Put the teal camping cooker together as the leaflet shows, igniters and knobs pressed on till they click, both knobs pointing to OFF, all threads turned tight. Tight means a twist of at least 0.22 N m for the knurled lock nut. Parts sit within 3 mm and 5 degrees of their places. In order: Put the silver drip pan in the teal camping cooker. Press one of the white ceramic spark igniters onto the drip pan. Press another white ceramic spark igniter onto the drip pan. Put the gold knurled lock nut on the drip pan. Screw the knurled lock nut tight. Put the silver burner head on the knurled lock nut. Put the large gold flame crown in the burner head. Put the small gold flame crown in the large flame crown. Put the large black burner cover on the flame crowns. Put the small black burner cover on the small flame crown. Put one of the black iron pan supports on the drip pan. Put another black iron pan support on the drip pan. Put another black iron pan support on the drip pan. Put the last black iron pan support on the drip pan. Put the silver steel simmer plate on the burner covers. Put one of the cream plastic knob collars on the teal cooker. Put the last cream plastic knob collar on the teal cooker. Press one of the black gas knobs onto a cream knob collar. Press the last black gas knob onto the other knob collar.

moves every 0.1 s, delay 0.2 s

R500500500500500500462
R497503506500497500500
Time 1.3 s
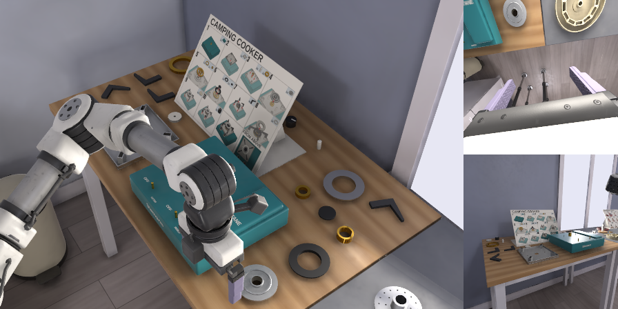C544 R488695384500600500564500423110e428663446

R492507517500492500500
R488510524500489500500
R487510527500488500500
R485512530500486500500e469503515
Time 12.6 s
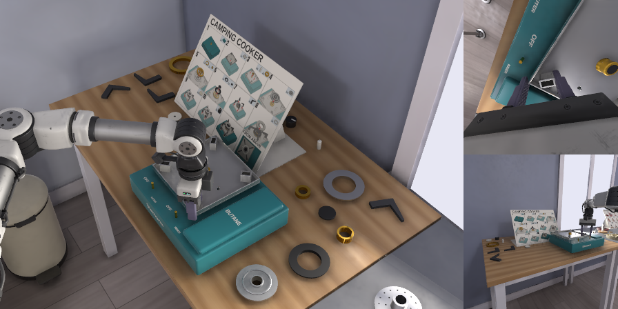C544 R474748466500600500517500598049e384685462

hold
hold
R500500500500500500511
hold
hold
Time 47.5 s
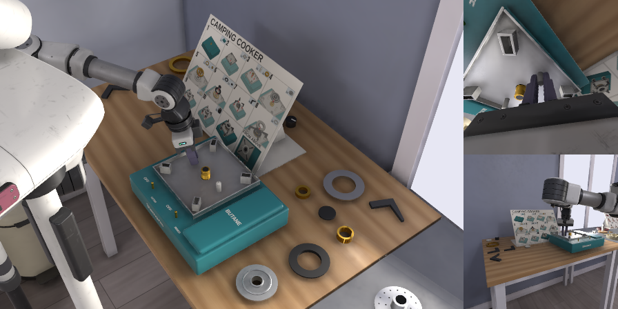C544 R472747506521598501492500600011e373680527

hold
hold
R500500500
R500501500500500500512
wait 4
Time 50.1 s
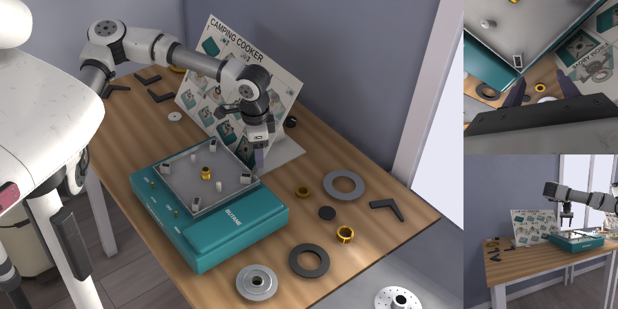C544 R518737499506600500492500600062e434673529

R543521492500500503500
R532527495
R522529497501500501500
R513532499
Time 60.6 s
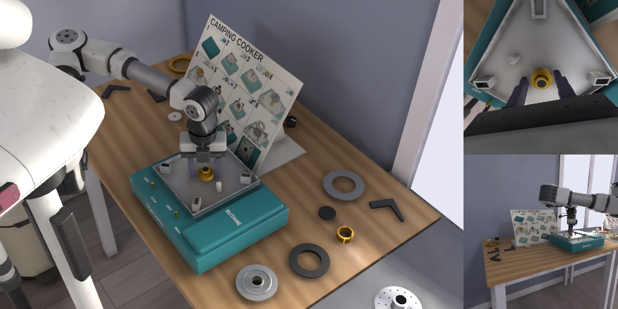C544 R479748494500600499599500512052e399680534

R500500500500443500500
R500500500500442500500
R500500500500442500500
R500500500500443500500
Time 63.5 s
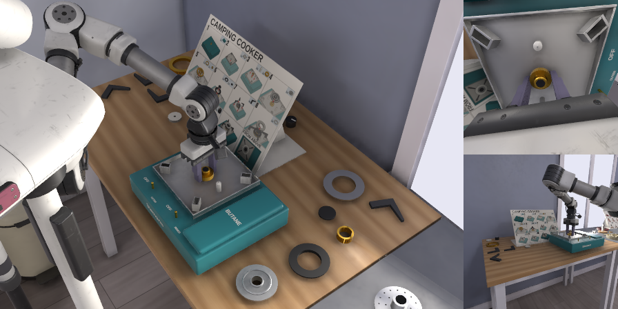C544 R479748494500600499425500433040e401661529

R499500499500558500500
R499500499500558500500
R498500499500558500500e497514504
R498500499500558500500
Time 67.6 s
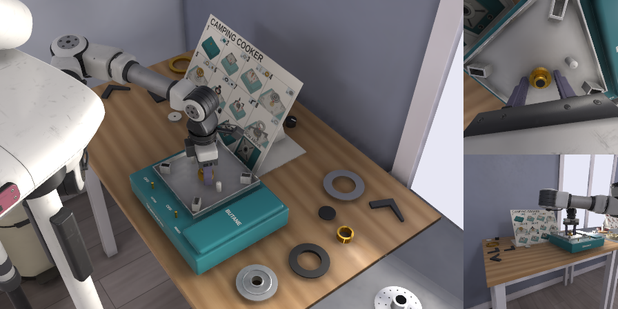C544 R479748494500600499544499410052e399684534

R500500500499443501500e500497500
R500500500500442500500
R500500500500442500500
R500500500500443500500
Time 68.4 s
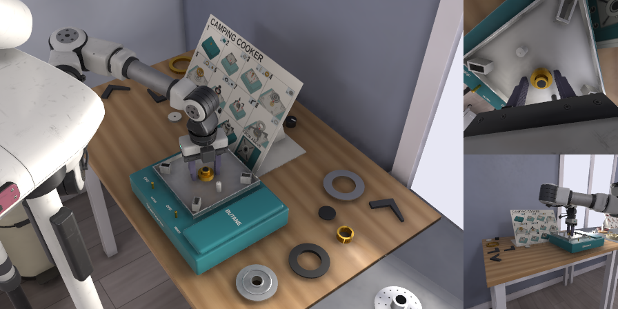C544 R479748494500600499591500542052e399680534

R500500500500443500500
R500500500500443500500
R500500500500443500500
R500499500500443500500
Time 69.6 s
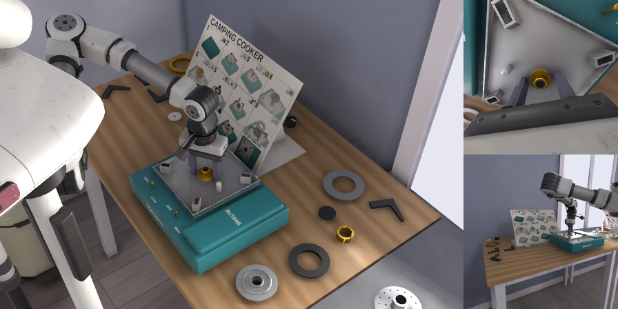C544 R479748494500600500401500514052e400668531

R499500500500443501500
R500500499500447501500
R500500500500466500500
R500500500500487500500
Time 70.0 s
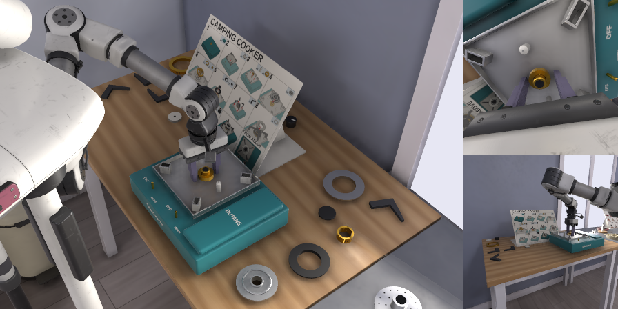C544 R479748494500600499421499438052e401662529

hold
R500500500500500500500
R500500500500500500460
R500500500500500500460
R500500500500500500460
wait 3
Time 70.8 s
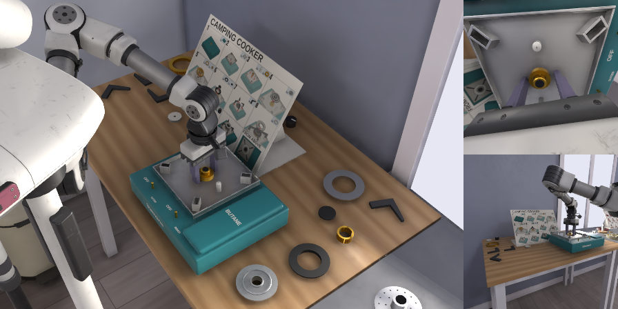C544 R479748494500600499429499429052e401662529

R500500500500500500460
R499500499500500500490
R499500499499504500490
R499500499499523500490
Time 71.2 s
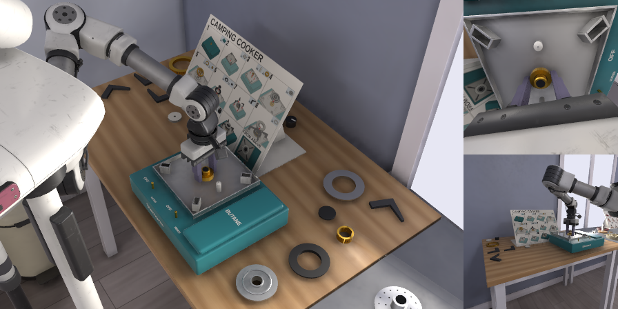C544 R479748494500600500429500429040e401661529

R499500499500544500500
R499500499500555500500
R499500499500558500500e497515505
R499500499500558500500
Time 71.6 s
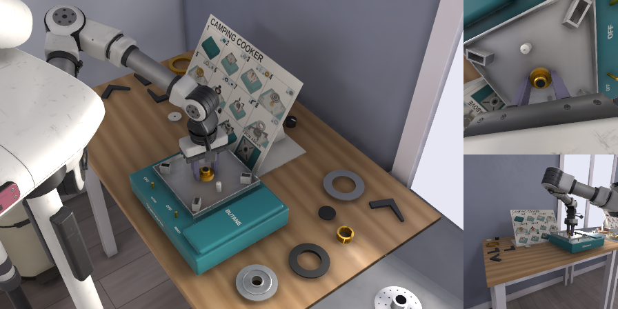C544 R479748494500600499404500473040e401665530

R499500499500558500500
R498500499500558500500
R498500499500558500500
R498500499500558500500e498514503
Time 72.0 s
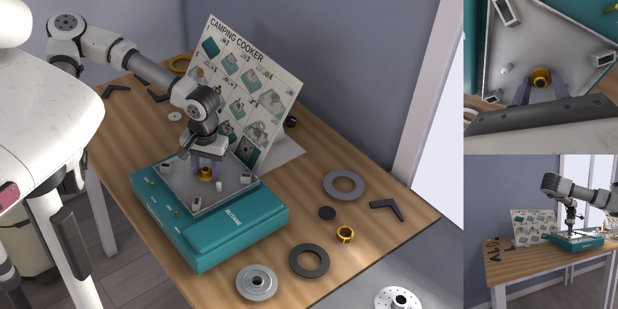C544 R480748494500600499415500552040e400670532

R498500499500558500500
R498499499500558500500
R498499499500558500500
R498499499500558500500
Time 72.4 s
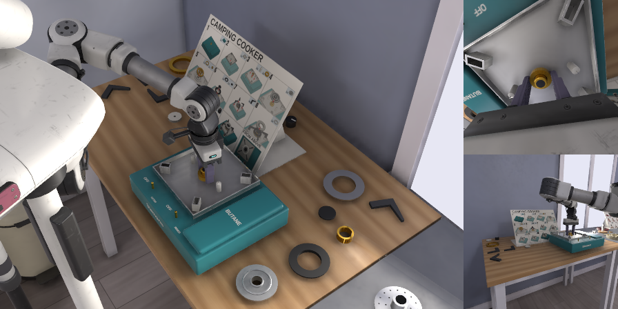C544 R480748494500600500470500595040e400674533

R498499500500558500500
R498499500500558500500
R498499500500558500500e497511502
R498499500500558500500
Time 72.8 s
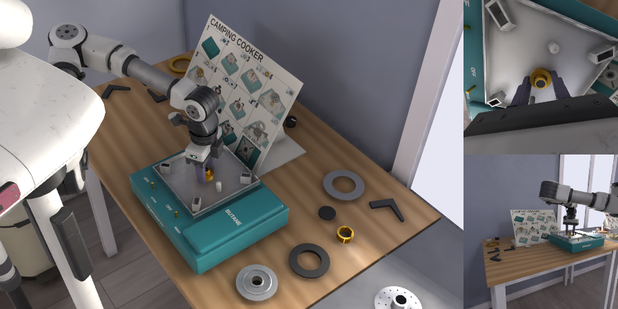C544 R480749494500600499558500582040e399677533

R498499500500558500500
R498499500500558500500
R498499500500558500500
R499499500500559500500
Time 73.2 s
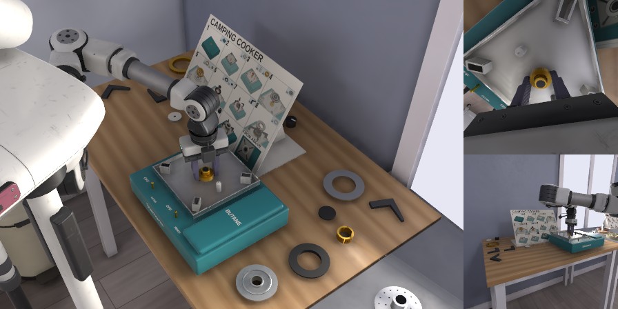C544 R479749494500600499597500523040e399680534

R499499500500559499500e500509500
R499499500500558499500
R499499500500557499500
R499499500500558499500
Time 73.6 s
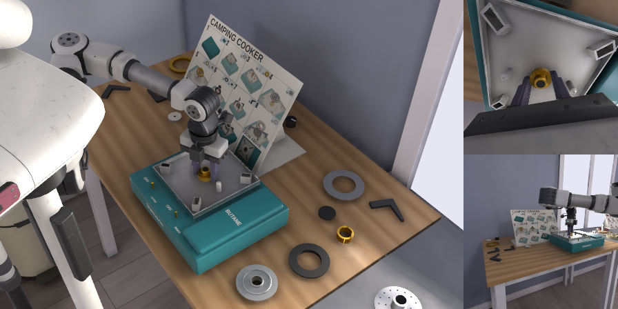C544 R479749494499600499577500436040e399684534

R499499500500558499500
R499499500500558500500e498507501
R499499500500554500500
R499499500500535500500
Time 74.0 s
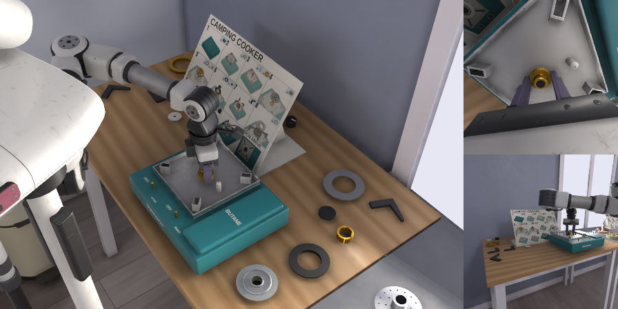C544 R479749494500600500505500400040e399686534

R499499499500514500500
R499498499500503500500
hold
R499498499500501500512
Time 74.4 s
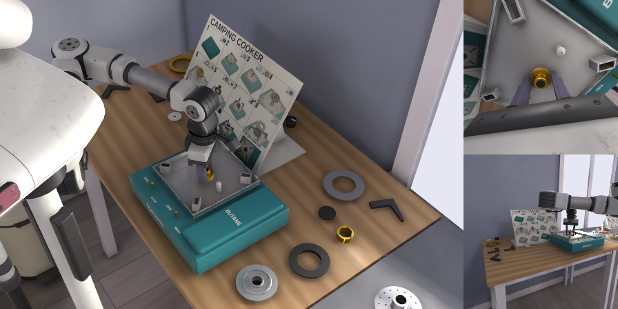C544 R479749494500600499474499403040e399687534

hold
hold
R500499500
R500501501500496500500
R500501501500478500500
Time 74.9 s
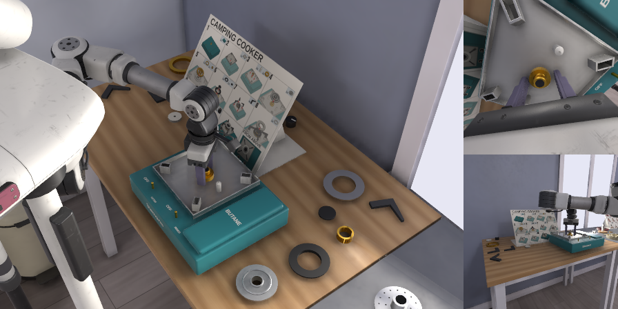C544 R479748494500600499474499404052e399687534

R500500500500459500500
R500499500500448500500
R500500500500446500500
R500500500499446500500
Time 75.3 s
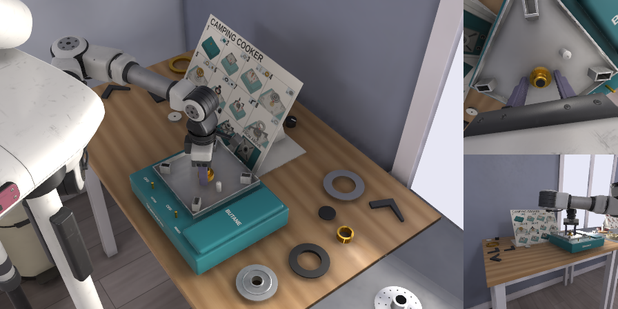C544 R479748494500600500503500400052e399686534

R500500500499446500500
R500500500500446501500
R500500500500446501500
R500500500500446500500e499498500
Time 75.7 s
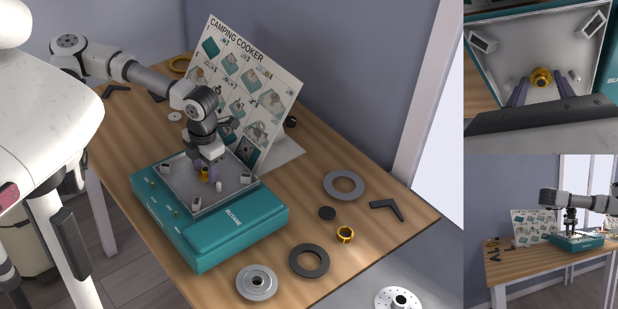C544 R479748494500600499579499438052e399683534

R500500500500446500500
R500500500500446500500
R500500500500446500500
R500500500500446500500
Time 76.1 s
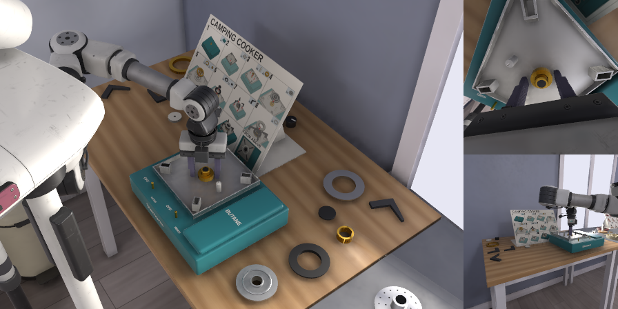C544 R479748494500600499600500501052e399682534

R500500500500446500500
R500500500500446500500
R500500500500447500500
R500500500500447500500
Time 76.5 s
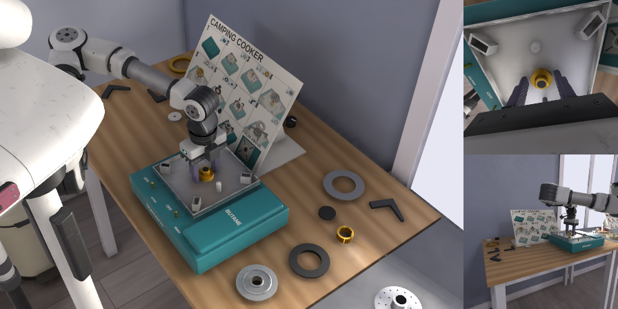C544 R479748494500600499563501578052e399678533

R500500500500446500500
R500500499500446500500
R500500499500446500500
R500500500500446500500
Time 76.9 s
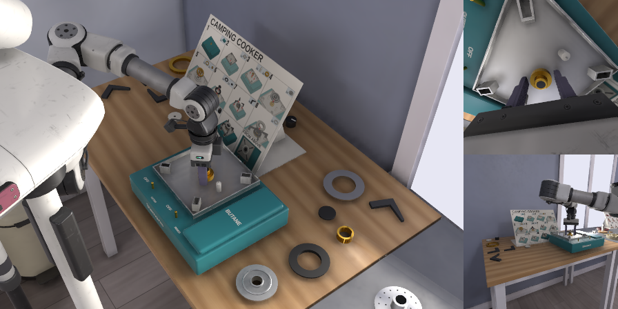C544 R479748494500600499491500600052e399675533

R500500500500446500500
R500499500500446500500
R500500500500450500500
R500500500500468500500
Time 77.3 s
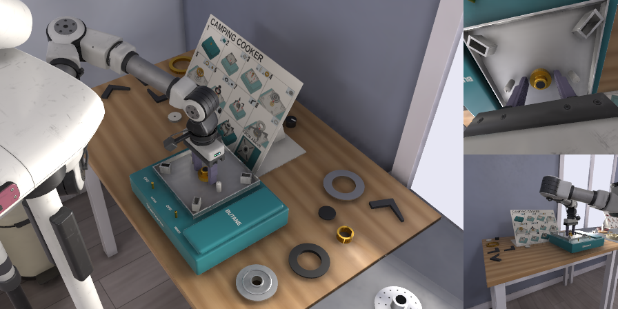C544 R479748494500600500424500565052e400671532

R500500500500487500500
hold
hold
R500500500500501500460
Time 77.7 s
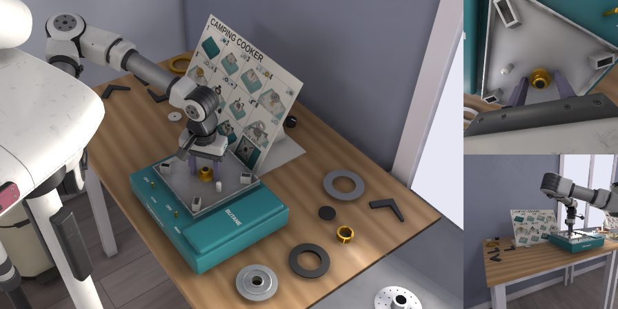C544 R479748494500600500405500531052e400669531

R500500500500500500460
R500500500500500500460
hold
R500500500500500500460
R499500500500500500490
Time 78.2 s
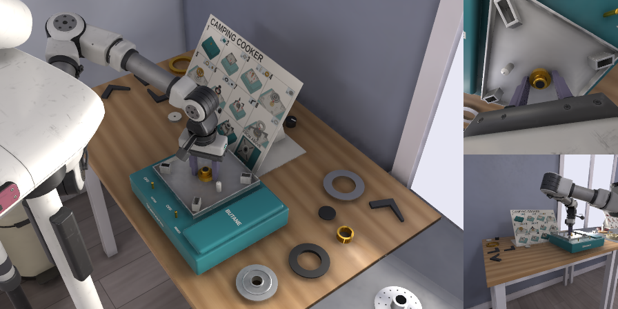C544 R479748494500600500405500531040e400669531

R499500500500504500490
R499500500500521500490
R499500501500540500500
R499500501500551500500
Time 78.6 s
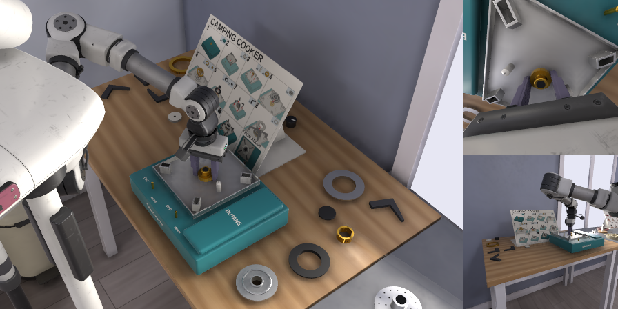C544 R479748494500600499409500542040e400669532

R499500500500553500500e497512503
R499500500500553500500
R499500500500553500500
R499500500500553500500
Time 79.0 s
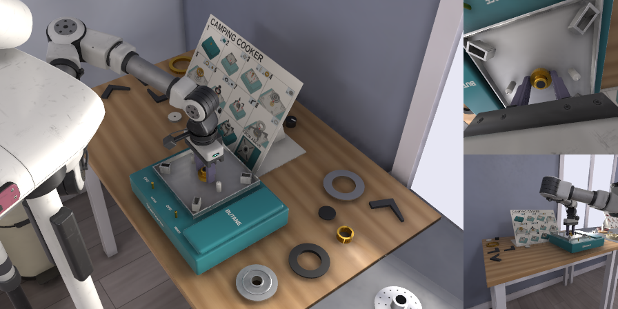C544 R479748494500600499461501592040e399674533

R500500500500553500500
R500499500500553500500
R500499499500553500500
R499499499500552500500e499511502
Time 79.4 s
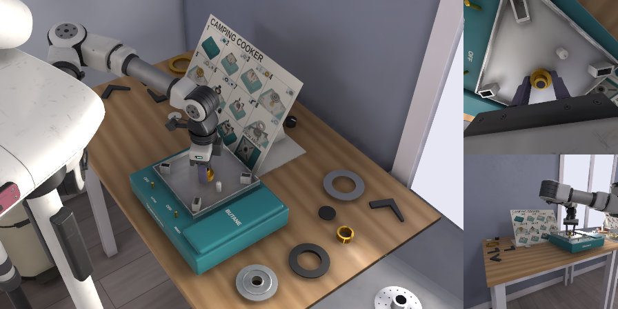C544 R479748494500600499535501594040e399677533

R499499499500552499500
R499499499500553499500
R499499499500553499500
R499499499500553500500
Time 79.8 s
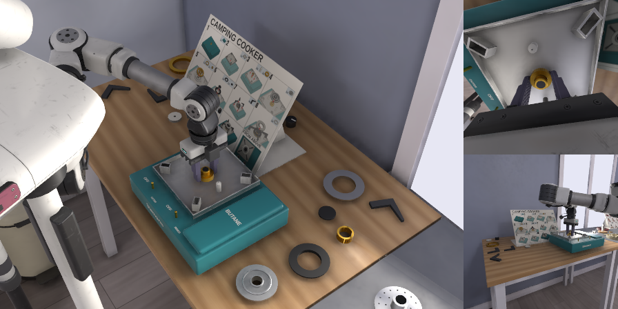C544 R479749494500600499590501544040e399680534

R499499499500553499500
R499499499500553499500
R499499499500552499500
R498499498500552500500e499509501
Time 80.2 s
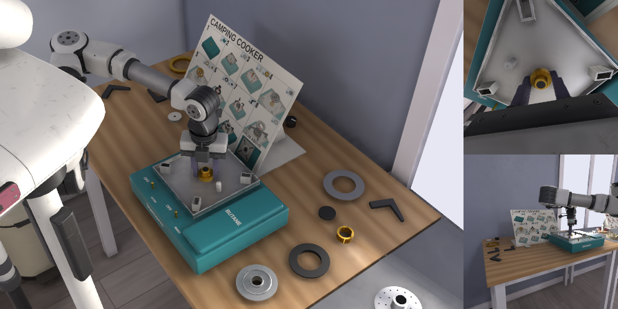C544 R480749494500600500596500471040e399682534

R498499499500553500500
R498499499499553500500
R498499499499553500500
R498499499499553500500
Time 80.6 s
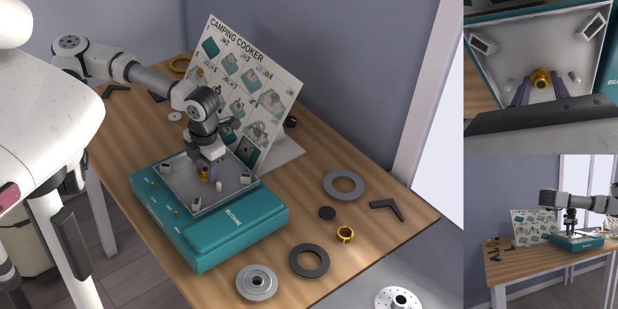C544 R480749494500600500557500418040e399685534

R498499499500550500500
R499499500500534500500
R500499500500517500500
R500499500500508500500
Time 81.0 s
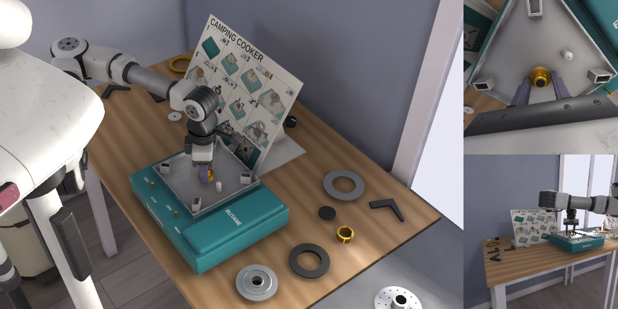C544 R479749494500600499492499400041e399686534

R500499499500505500500
hold
hold
R500499499500502500511
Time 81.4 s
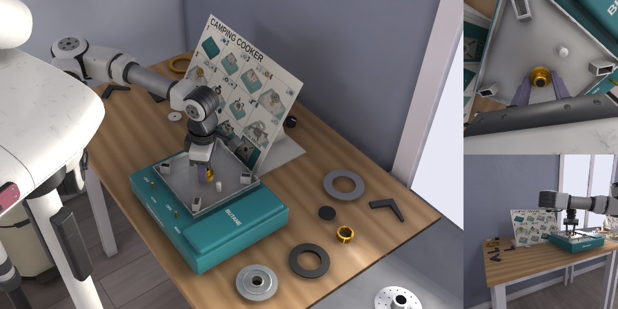C544 R479748494500600499483499401040e399687534

hold
hold
hold
hold
hold
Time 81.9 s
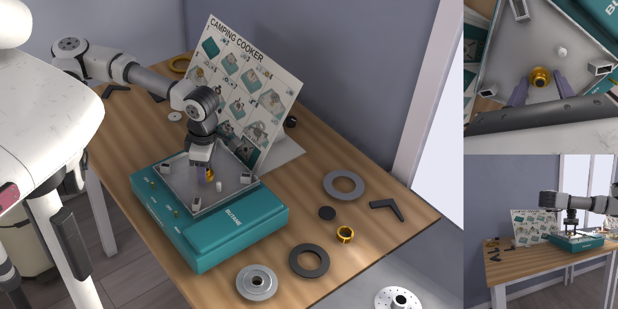C544 R479748494500600499482499402051e399686534

R500490500
R501479499
R504472491
R509473481500500500540
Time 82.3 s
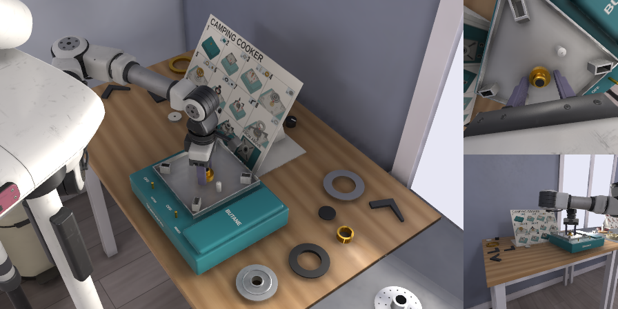C544 R479746494500600499481499402051e399684534

R515481467500500500540
R519490457500500500540
R521496451500500500540
R521499450500500500540
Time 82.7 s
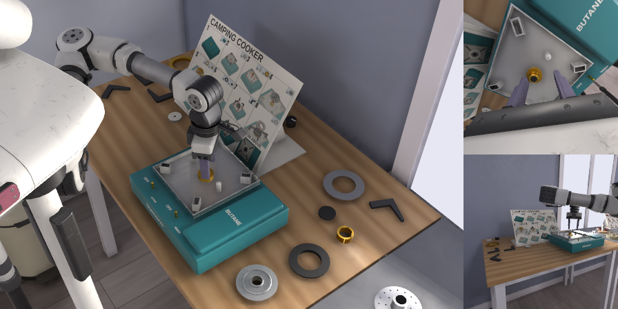C544 R484736484500600500482500402051e412679534

R521500450499500500540
R521500450499500499527
R521500451
R521501451500500500500
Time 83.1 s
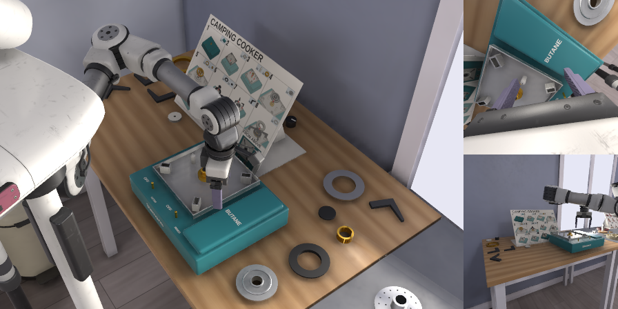C544 R493736463499600500482499402104e435676529

R522502451
R521504451
R520512454
R517521459
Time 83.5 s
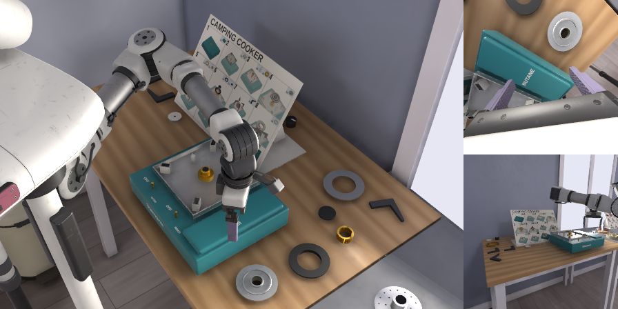C544 R502736443499600500482500402110e457674518

R513527469
R509529479
R505530487
R503531492
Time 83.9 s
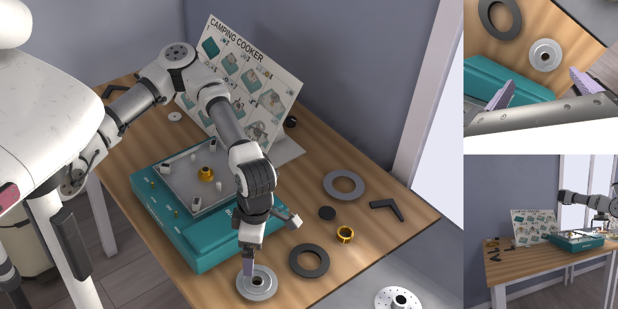C544 R509743429499600500482500402110e469677509

R502528495
R501523498
R500514499
hold
